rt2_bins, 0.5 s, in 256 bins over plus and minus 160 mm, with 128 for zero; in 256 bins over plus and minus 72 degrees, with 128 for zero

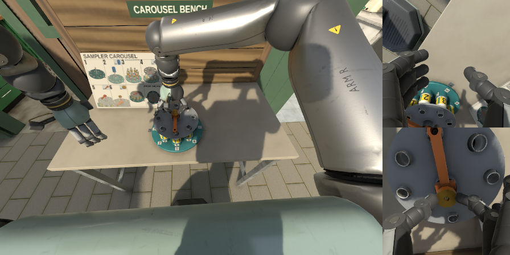R 539 51 151, 0 0 -100, 11 99 0, 24, tips 0 -21 144, 23 85 142, 0 20 146, -23 78 145. L 406 339 192, 0 1 -100, 84 55 0, 52, tips 0 36 145, 23 -34 147, 0 -34 146, -23 -34 146. Base. Camera 128 -1 586, 58 -4 -81, -6 -100 0

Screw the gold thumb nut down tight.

0 128 128 128 128 129 31 238 128 125 130 128 128 128 128 133 131 128 128 128 128 128 128 128 128 128 150 128 128 128 128 128 128 128 128 128 128 128 128 128 128 128
